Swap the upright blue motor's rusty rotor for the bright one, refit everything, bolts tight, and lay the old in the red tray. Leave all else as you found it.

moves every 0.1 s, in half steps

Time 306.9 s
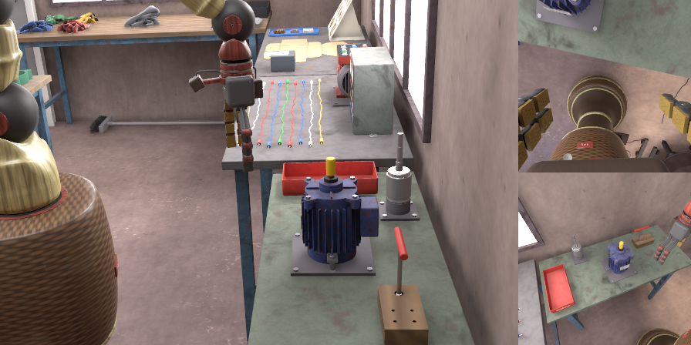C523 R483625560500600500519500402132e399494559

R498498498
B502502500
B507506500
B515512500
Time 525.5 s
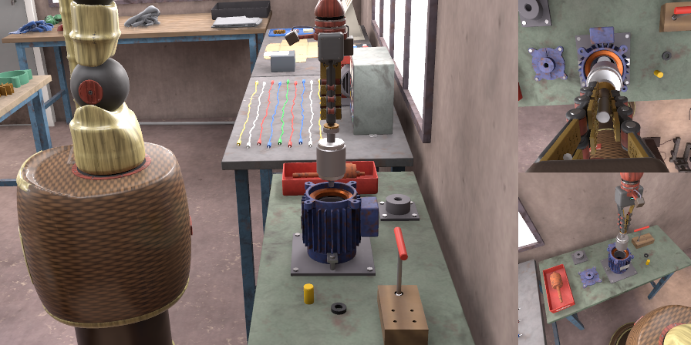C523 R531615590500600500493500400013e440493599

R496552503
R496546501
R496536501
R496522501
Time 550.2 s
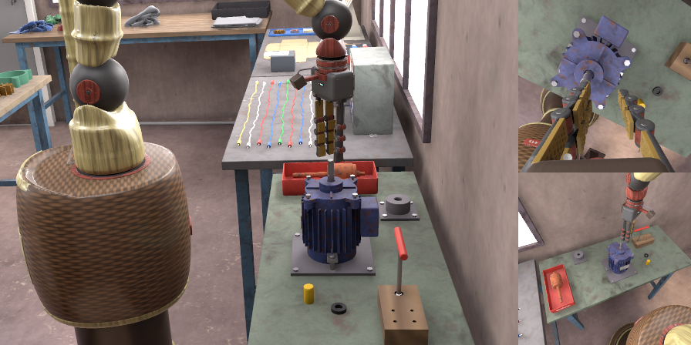C523 R531631582500600501546501411036e449499594

R535510436498464500500
R533514437500462500500
R533518437500462498500
R532520439500464498500
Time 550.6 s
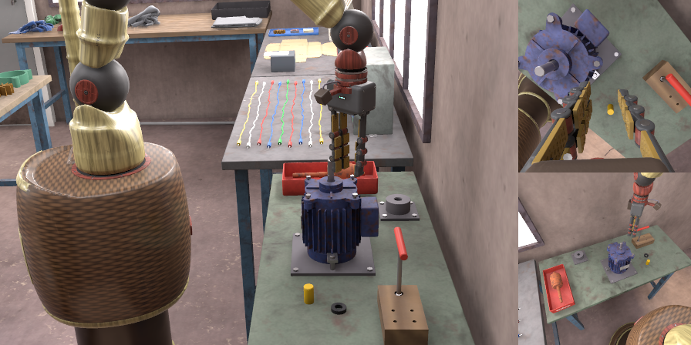C523 R540635567499600501571501430036e458504588

R532520439498464498500
R532522439498464498500
R534522441498464498500
R534522441500462498500
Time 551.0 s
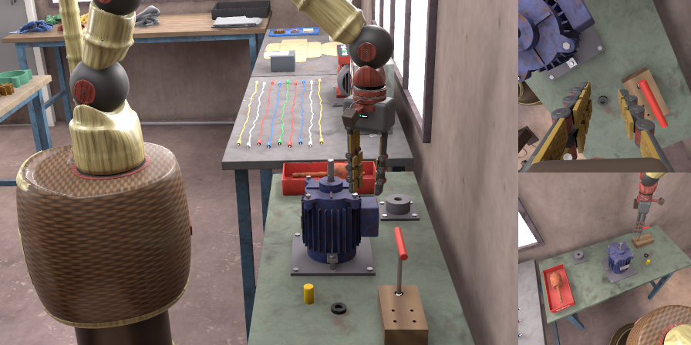C523 R547640553499600501587501451036e466511581

R534522439500462498500
R532522439500464498500
R532522441498464498500
R532520443498464498500
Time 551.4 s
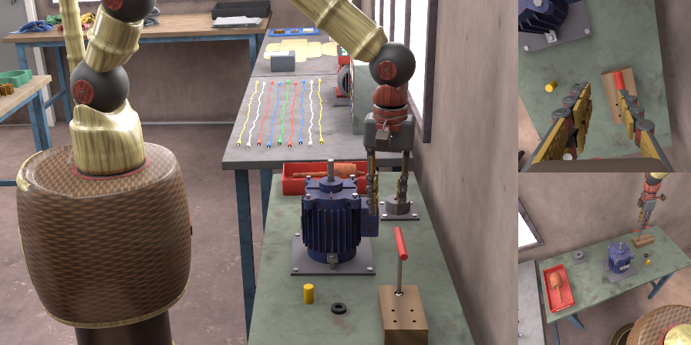C523 R555646540499600501597501477036e473519573

R527516452498470498500
R519510463500478498500
R508504483500488498500
hold
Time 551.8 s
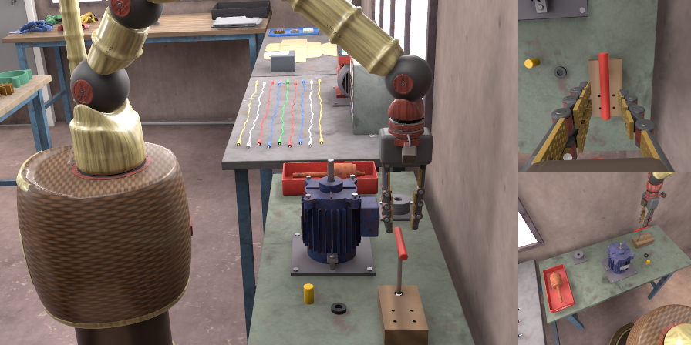C523 R560649532499600501600501494036e478525568

R496496503
hold
R498500500
R500512500
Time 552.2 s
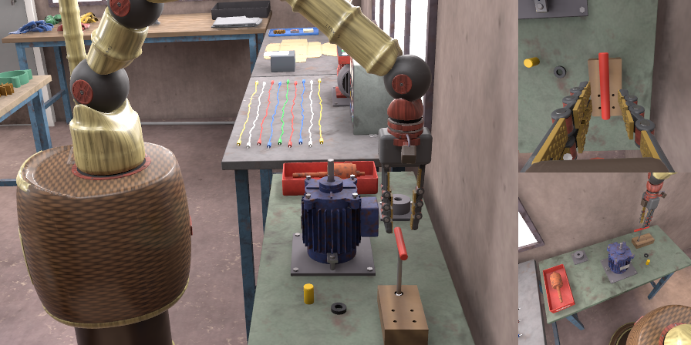C523 R559649532500600500600500494036e478525568

R498524502
R499532504
R498532502
R496530503
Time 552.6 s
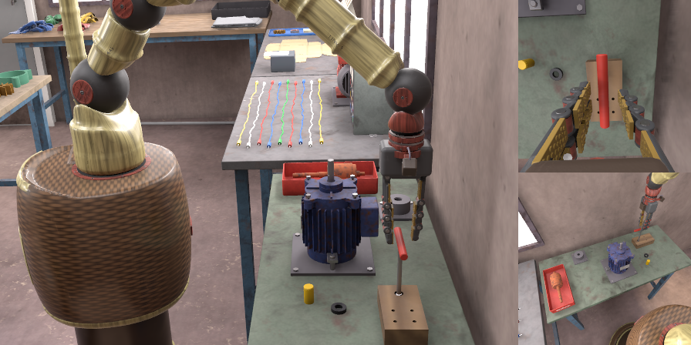C523 R560656532500600500600500494036e480528567

R496524503
R496510503
hold
hold
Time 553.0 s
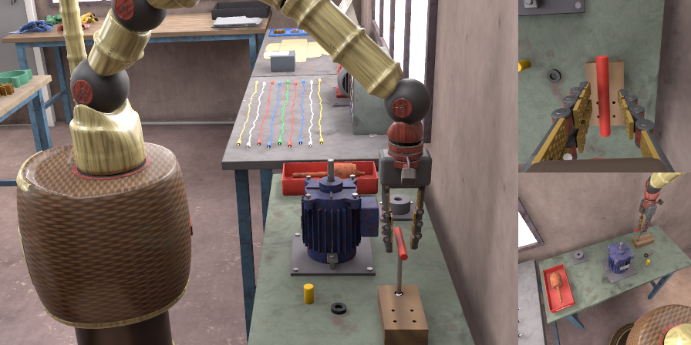C523 R560660532500600500600500494036e481530567

R498496500500500498464
hold
hold
hold
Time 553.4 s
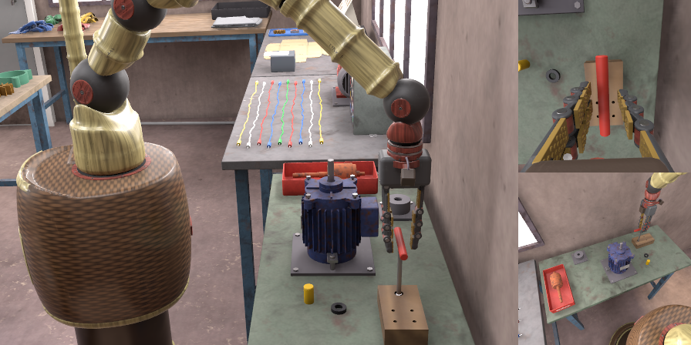C523 R560660532500600500600500494035e481530567

hold
hold
hold
hold
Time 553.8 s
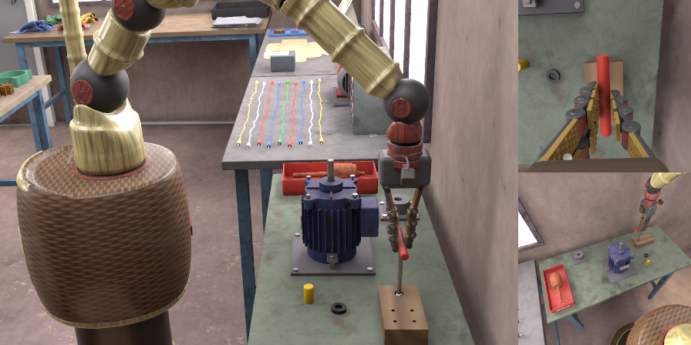C523 R560660532500600500600500494014e481530567

hold
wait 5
R496494503
hold
hold
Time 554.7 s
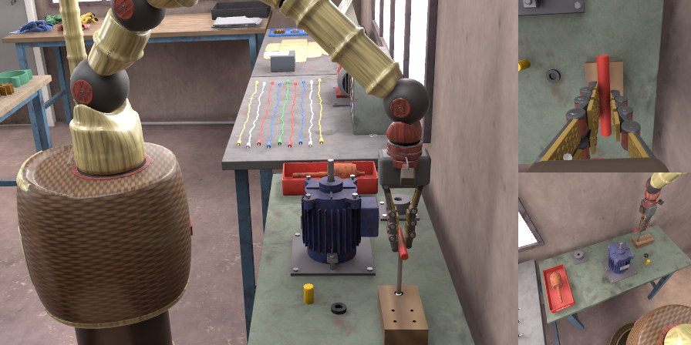C523 R560660532501600500600500494013e481530567

hold
R498470502500492500500
R498442502500484500500
R499416504498476500500
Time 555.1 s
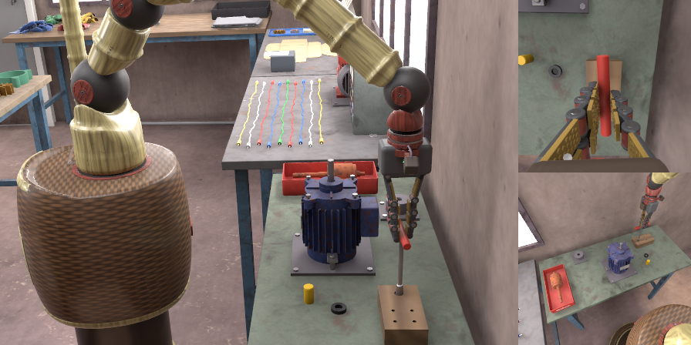C523 R560652532500600500600500501013e479527568

R494408511500470500500
R490410528500468500500
R482418545500468500500
R473424565500464502500
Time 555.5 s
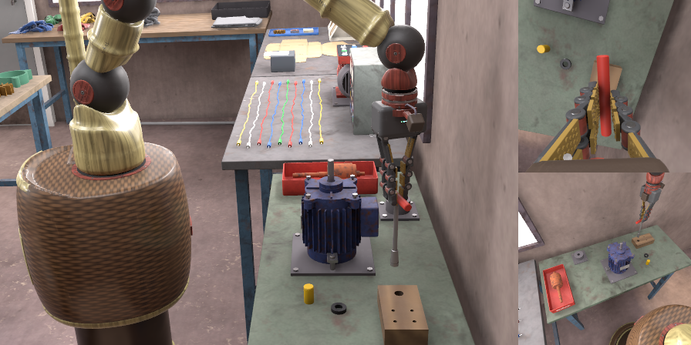C523 R557635539501600500597499525013e472517573

R471422577500462502500
R468422583500462502500
R466422584502462500500
R467428581502462500500
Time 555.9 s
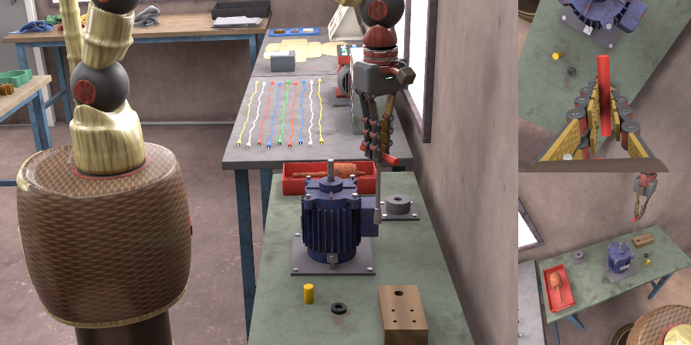C523 R552621554501600499588500548013e461506583

R467438581502464502500
R468460583500466502500
R467480581500470502500
R473494566502476500500
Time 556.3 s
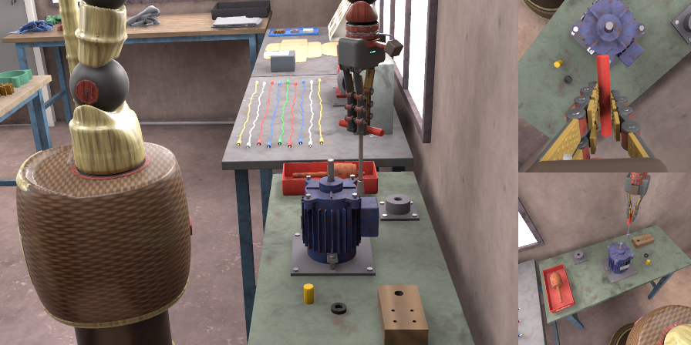C523 R545613571500600499573501568013e452499592

R482498545502484500500
R491500522
hold
hold
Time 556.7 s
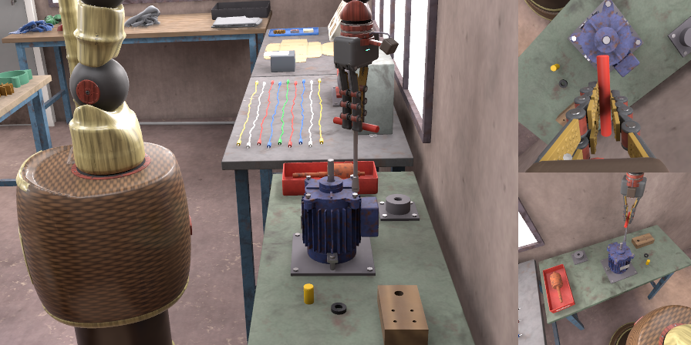C523 R543613577500600500568500573013e450498594

hold
hold
hold
R496500503
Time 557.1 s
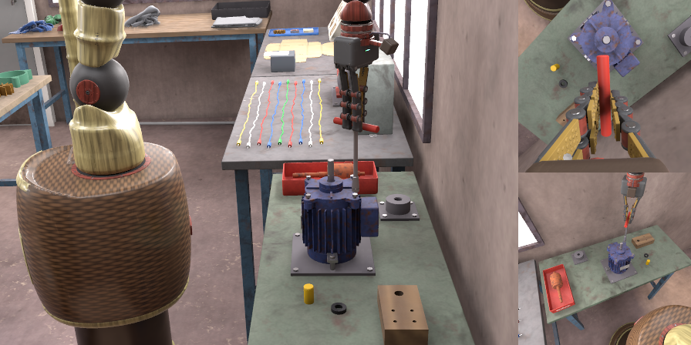C523 R543613577500600500568500573013e450498594

R495506505500498500500
R497514505
R496516503
R496510501
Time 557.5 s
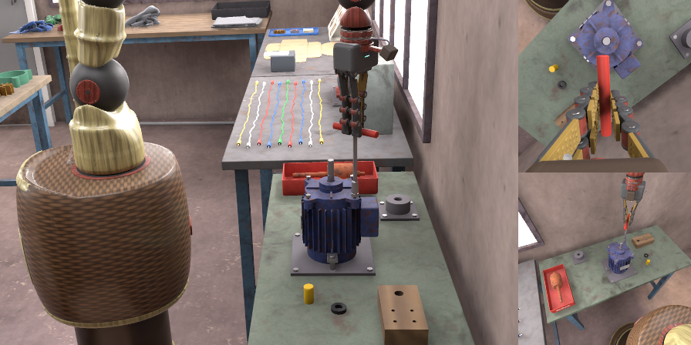C523 R543616577500600500568500574013e451499594

hold
hold
R498496500500544500500
R500496500500588500500
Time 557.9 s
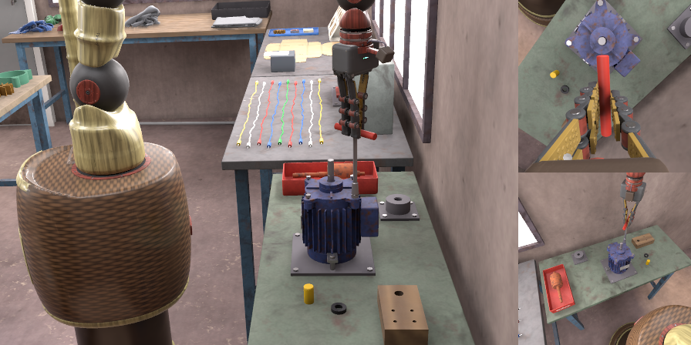C523 R543617577500600500576500565013e451499594

R500496500500606502500
R498496500500606500500
R496496501500606500500
R496496501500606500500
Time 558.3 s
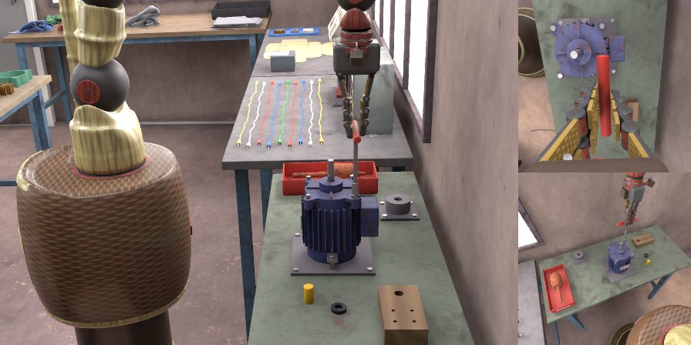C523 R543617577501600500599499484013e451499594

R496496501500606502500
R496496501500606502500
R496496501500606502500
R496496501500608502500
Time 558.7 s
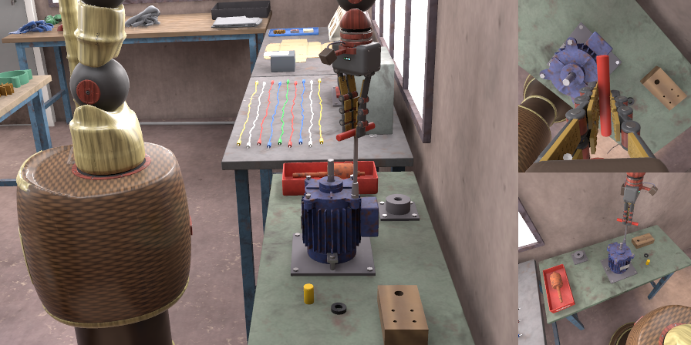C523 R543617577501600500559500419013e451499594

R496496501500608502500
R496496501500606502500
R496496501500606502500
R496496503500608502500
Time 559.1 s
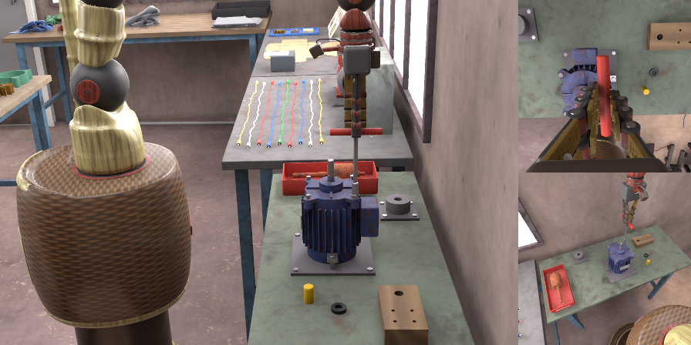C523 R543617577501600500495500400013e451499593

R496496503500608502500
R496496503500606502500
R496496501500606502500
R496496503500606502500
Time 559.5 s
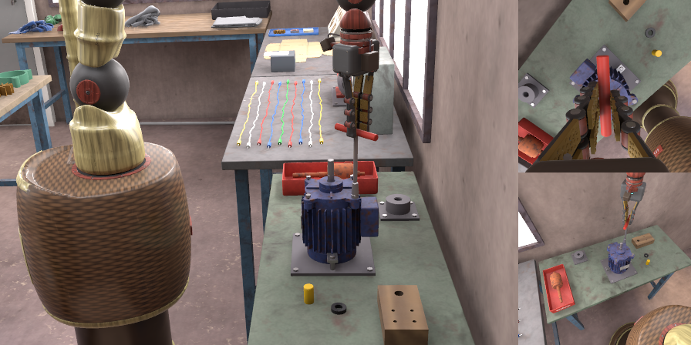C523 R543617577500600500420500440013e451499594

R496496503500606502500
R498496502500608502500
R498496500502608500500
R496496501502606500500
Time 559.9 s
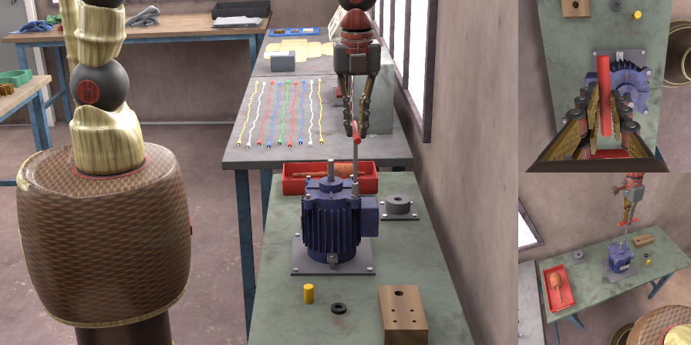C523 R543617577500600500401500514013e451499594

R496496503500606500500
R498496502500608500500
R498496502500608500500
R498496502500606500500
